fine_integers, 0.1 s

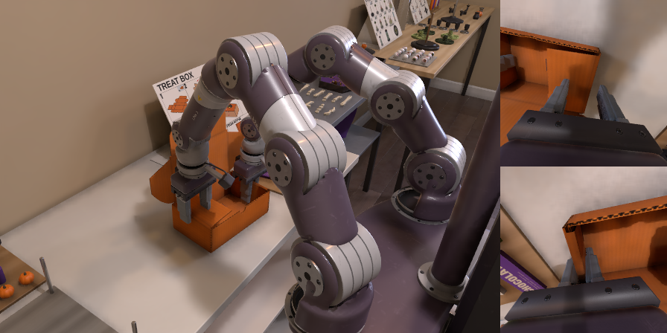R 486 -103 824, 7 1 -100, -2 100 0, 13. L 476 98 891, 8 -8 -99, -2 100 -8, 54. Base. Camera -140 624 1526, 55 -64 -53, -74 -67 4
48573,-10329,82384,-330,30754,72,1301,47632,9758,89083,-374,30614,-1257,5376,0,0,0

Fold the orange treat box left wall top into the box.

48612,-10280,82318,-270,30763,74,0,47615,9479,86683,-363,30673,-978,5387,7,-14,0
